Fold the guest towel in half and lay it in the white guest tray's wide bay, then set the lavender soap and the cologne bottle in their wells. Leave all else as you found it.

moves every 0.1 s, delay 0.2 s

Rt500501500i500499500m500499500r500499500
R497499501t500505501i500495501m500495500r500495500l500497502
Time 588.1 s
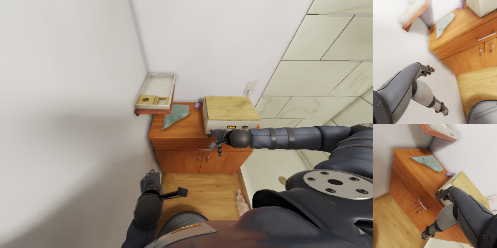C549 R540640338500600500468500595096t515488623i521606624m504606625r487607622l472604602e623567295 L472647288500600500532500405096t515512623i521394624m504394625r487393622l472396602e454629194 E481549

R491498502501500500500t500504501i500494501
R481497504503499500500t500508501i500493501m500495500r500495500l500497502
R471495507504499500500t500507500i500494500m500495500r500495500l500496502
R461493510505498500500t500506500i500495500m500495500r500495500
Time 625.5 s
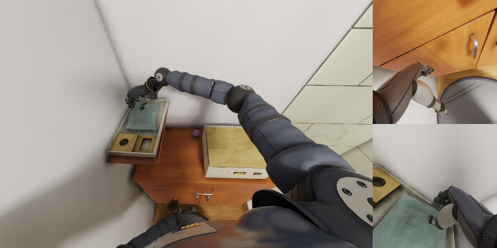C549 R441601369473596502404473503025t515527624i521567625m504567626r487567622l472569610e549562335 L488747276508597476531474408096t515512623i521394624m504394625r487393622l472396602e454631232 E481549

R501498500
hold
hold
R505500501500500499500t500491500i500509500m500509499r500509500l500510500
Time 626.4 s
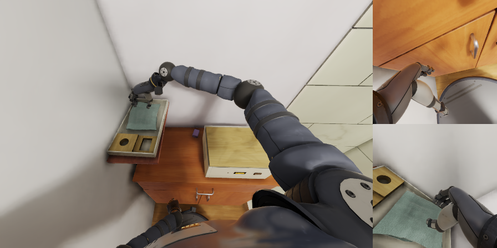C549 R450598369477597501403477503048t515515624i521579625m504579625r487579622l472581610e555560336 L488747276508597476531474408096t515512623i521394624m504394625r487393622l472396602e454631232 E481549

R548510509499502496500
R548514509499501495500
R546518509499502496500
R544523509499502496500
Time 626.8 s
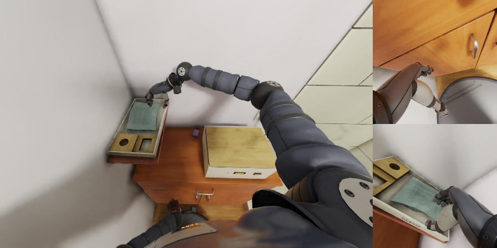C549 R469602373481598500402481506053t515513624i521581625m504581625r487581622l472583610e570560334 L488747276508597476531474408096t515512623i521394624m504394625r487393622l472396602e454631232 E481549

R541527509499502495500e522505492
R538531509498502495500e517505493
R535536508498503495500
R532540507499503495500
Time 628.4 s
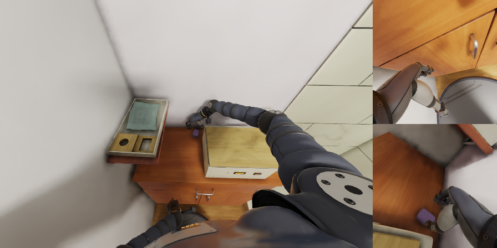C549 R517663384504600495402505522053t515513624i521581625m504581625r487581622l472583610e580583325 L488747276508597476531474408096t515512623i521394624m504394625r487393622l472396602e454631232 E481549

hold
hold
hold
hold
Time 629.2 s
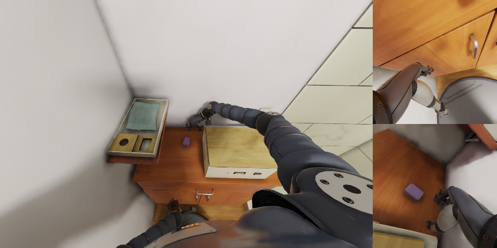C549 R517666384504600495402505522053t515513624i521581625m504581625r487581622l472583610e579584324 L488747276508597476531474408096t515512623i521394624m504394625r487393622l472396602e454631232 E481549

R489500486502504499500
R484500480504505500500e513491499
R481502475505506501500e511490500
R480503475505506501500
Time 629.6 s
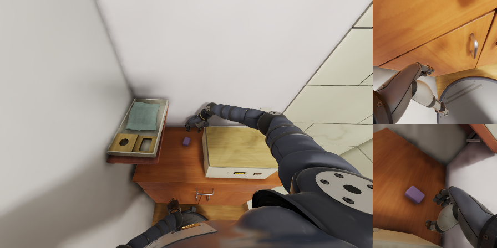C549 R514666381505600497403505525053t515513624i521581625m504581625r487581622l472583610e582583324 L488747276508597476531474408096t515512623i521394624m504394625r487393622l472396602e454631232 E481549

R482507479503505501500
R487511485502503500500
R493515492501502500500
R498517497
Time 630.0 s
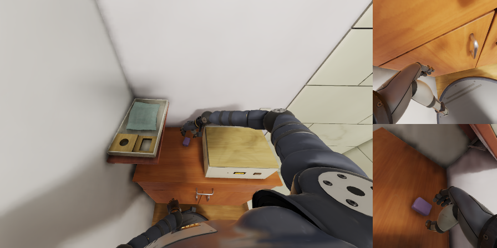C549 R506668372504600503406502533053t515513624i521581625m504581625r487581622l472583610e584580324 L488747277508597476531474408096t515512623i521394624m504394625r487393622l472396602e454631232 E481549

R500516499
R500513500
R500508500
R500505500
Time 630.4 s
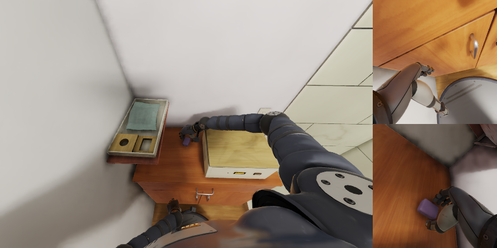C549 R505674369504600504406502535053t515513624i521581625m504581625r487581622l472583610e582583324 L488747276508597476531474408096t515512623i521394624m504394625r487393622l472396602e454631232 E481549

hold
hold
hold
R497500496
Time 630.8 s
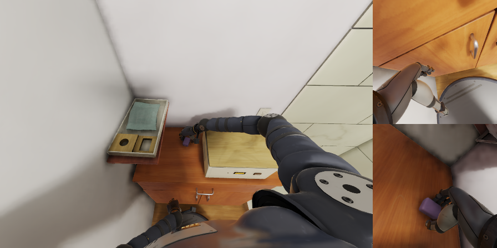C549 R505677369504600504406502535053t515513624i521581625m504581625r487581622l472583610e581585323 L488747276508597476531474408096t515512623i521394624m504394625r487393622l472396602e454631232 E481549

R494500493
hold
hold
R500500500
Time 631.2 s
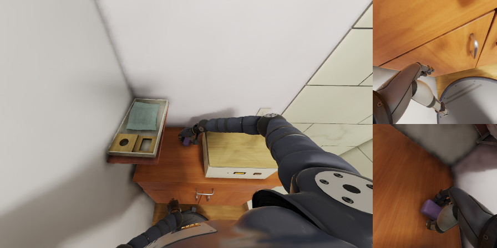C549 R503677367504600504406502534053t515513624i521581625m504581625r487581622l472583610e581585323 L488747276508597476531474408096t515512623i521394624m504394625r487393622l472396602e454631232 E481549

hold
Rt500505500i500496500m500496500r500496500l501497500
Rt500506500i500495500m500495500r500495500
Ri500495500m500495500r500495500l500497500
Rt500504500i500495500m500495500r500495500l500497500
Rt500504500i500496500m500495500r500494500
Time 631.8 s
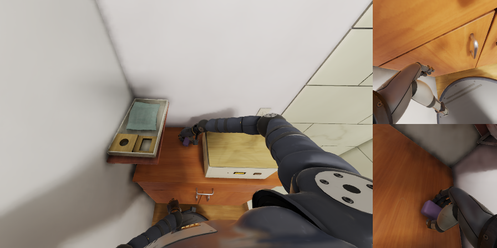C549 R503677368504600504406502535045t515517624i521577625m504577625r487578622l473580610e581585323 L488747276508597476531474408096t515512623i521394624m504394625r487393622l472396602e454631232 E481549

Ri500496500m500495500r500494500l500497500
Rt500503500i500496500m500494500r500494500l500497500
Rt500499500i500496500m500500499r500499500
Rt500505499i500499500m500499499r500499499l500493500
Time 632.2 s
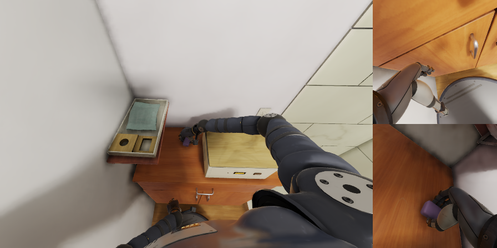C549 R503677367504600504406502535038t515519624i521573625m504572626r487572622l472577610e581585323 L488747276508597476531474408096t515512623i521394624m504394625r487393622l472396602e454631232 E481549

Rt500515497i500496499m500497499r500498499
Rt501524495i500492498m500494499
Rt501523494i500490497m500493498
Rt501523494i500488497m500492497r501497499l500498500
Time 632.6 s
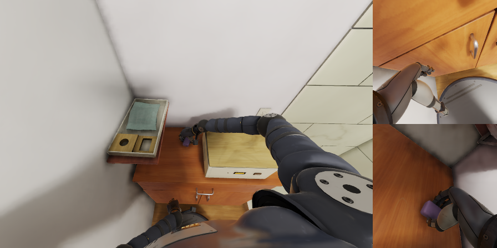C549 R503677367504600504406502535036t516521624i521572625m504572625r487571622l472570610e581585323 L488747276508597476531474408096t515512623i521394624m504394625r487393622l472396602e454631232 E481549

Ri500487497
R500499500m501491498
R500496500t500522494
R500493500
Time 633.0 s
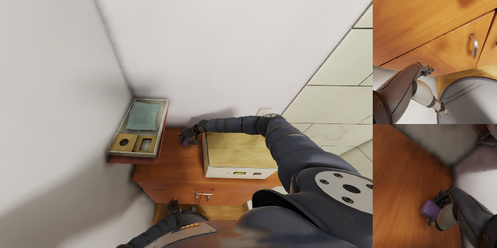C549 R503677367504600504406502535035t516522624i521572625m503571625r488571621l472568610e581585323 L488747276508597476531474408096t515512623i521394624m504394625r487393622l472396602e454631232 E481549

R500488500e504490503
R499483499
R499480500
R500481500
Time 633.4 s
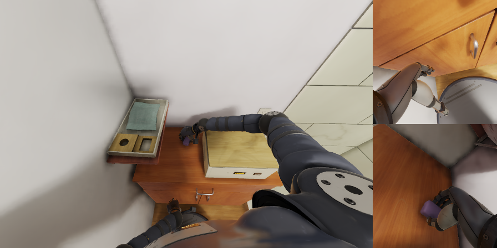C549 R503673368504600504406502535035t516521624i521572625m504571625r488571621l472568610e582583324 L488747276508597476531474408096t515512623i521394624m504394625r487393622l472396602e454631232 E481549

R500485500
R500491499
R499495500
hold
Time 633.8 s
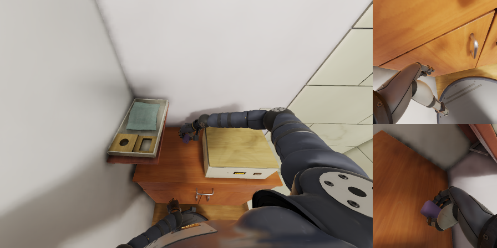C549 R503666367504600504406502534035t516521624i521572625m504571625r488571621l472568610e584579325 L488747276508597476531474408096t515512623i521394624m504394625r487393622l472396602e454631232 E481549

hold
R500500500
R500499500
R500494499
R500487499
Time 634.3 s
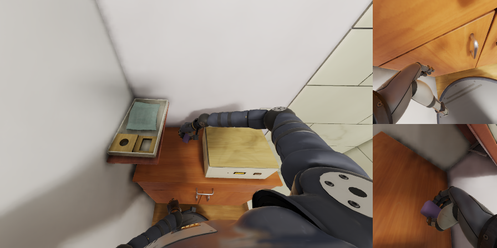C549 R503666368504600504406502535035t516521624i521572625m504571625r488571621l472568610e585578325 L488747276508597476531474408096t515512623i521394624m504394625r487393622l472396602e454631232 E481549

R499475498
R497465496500499500500
R494456494500498500500t499522494i500488498r500498500e509478503
R492451490499497500500e508477503
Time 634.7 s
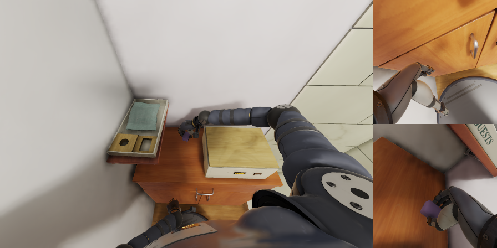C549 R502658367504600504406502534035t516521624i521572625m504571625r488571621l472568610e587576325 L488747276508597476531474408096t515512623i521394624m504394625r487393622l472396602e454631232 E481549

R489450487499497500500e506477503
R486451484499496500500
R484453481500495500500
R482455479500495500500
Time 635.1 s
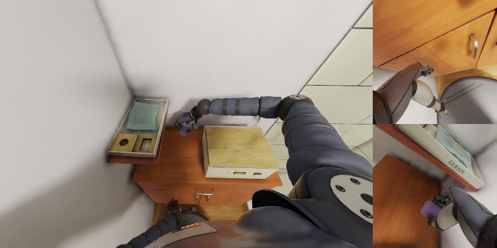C549 R498637362503600504405502530035t515522624i521572625m504571626r488571622l472568610e590566326 L488747276508597476531474408096t515512623i521394624m504394625r487393622l472396602e454631232 E481549

R480457477499494500500
R478458475499494500500
R477460473499494500500e486480508
R475463472500494500500
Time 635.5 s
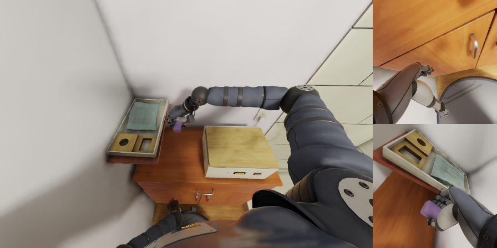C549 R490618353503600504403502522035t515522624i521572625m504571626r488571622l472568610e590559327 L488747276508597476531474408096t515512623i521394624m504394625r487393622l472396602e454631232 E481549

R472469469500493500500
R469475467500493500500
R467485467500493499500
R465493468500493499500
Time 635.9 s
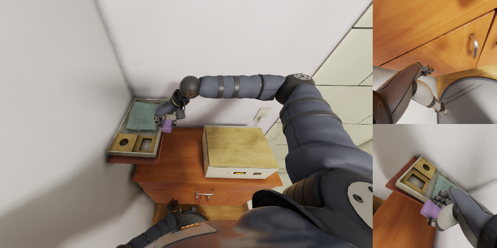C549 R479603340503600504401502513035t515522624i521572625m504571626r488571622l472568610e583552331 L488747276508597476531474408096t515512623i521394624m504394625r487393622l472396602e454631232 E481549

R466503471499494500500
R469509476500496500500e468502506
R476513484500497500500e472503503
R482512490
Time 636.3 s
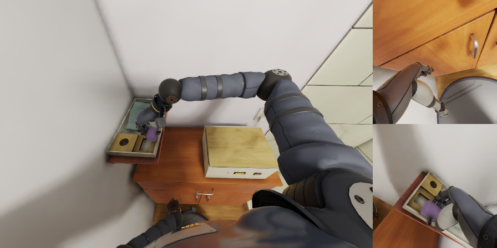C549 R465602327503600504400503504035t515522624i521572625m504571626r488571622l472568610e569550335 L488747276508597476531474408096t515512623i521394624m504394625r487393622l472396602e454631232 E481549

R489510495
R494506498
hold
R499501499500499500500
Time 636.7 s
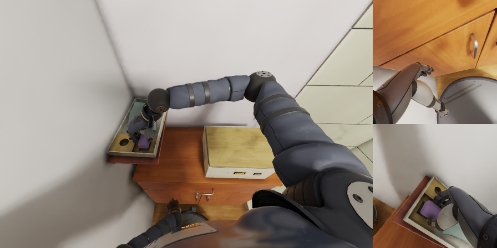C549 R458607324503600504400503502035t515522624i521572625m504571626r488571622l472568610e559552336 L488747276508597476531474408096t515512623i521394624m504394625r487393622l472396602e454631232 E481549

Ri499488497m500490496r500497499
hold
hold
hold
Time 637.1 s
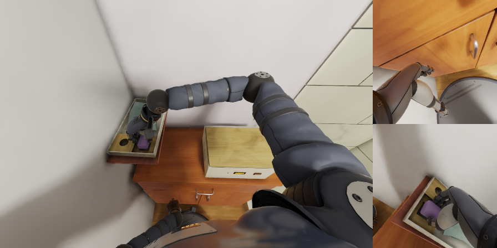C549 R457607324503600504400503501035t515521624i521572625m504571625r487571622l472568610e558553336 L488747276508597476531474408096t515512623i521394624m504394625r487393622l472396602e454631232 E481549

R501501500500501501500
R501502499
R501504499501501500500
R500505500501501500500
